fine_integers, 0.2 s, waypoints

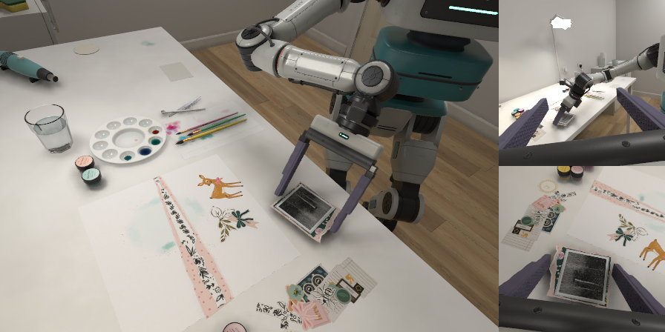R 553 -285 28, 51 -28 -81, -49 -87 0, 115. L 449 85 289, -8 -99 -7, -100 8 5, 128. Camera 934 -362 497, -70 -8 -71, -18 98 7
55256,-28502,2811,27621,-7219,8892,11509,44922,8524,28950,12241,-12621,10806,12800

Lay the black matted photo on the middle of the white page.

55260,-28512,4471,27486,-7387,8905,11198,44928,8524,28944,12243,-12621,10806,12800
